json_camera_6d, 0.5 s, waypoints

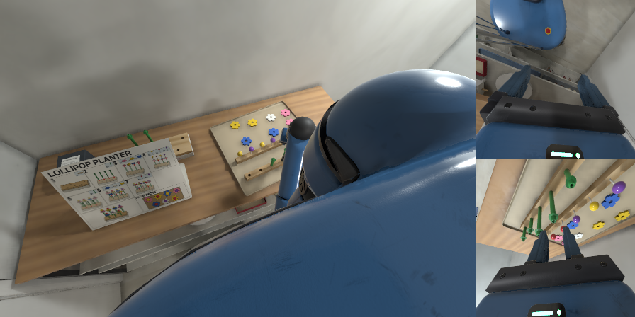R 215 -67 782, 10 10 99, -97 -22 12, 30. L -238 463 600, 0 50 87, -82 50 -29, 94. Base. Camera 824, 0 -50 -87
{"right": {"position": [0.215, -0.067, 0.782], "rotation": [-0.228, 0.971, -0.070, -0.968, -0.218, 0.123], "gripper": 0.030}, "left": {"position": [-0.238, 0.463, 0.600], "rotation": [0.575, 0.709, -0.408, -0.818, 0.500, -0.285], "gripper": 0.094}, "base": [0.000, 0.000, 0.000]}

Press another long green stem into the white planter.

{"right": {"position": [0.215, -0.065, 0.786], "rotation": [-0.228, 0.971, -0.068, -0.967, -0.219, 0.127], "gripper": 0.030}, "left": {"position": [-0.238, 0.463, 0.600], "rotation": [0.575, 0.709, -0.408, -0.818, 0.499, -0.285], "gripper": 0.094}, "base": [0.000, 0.000, 0.000]}
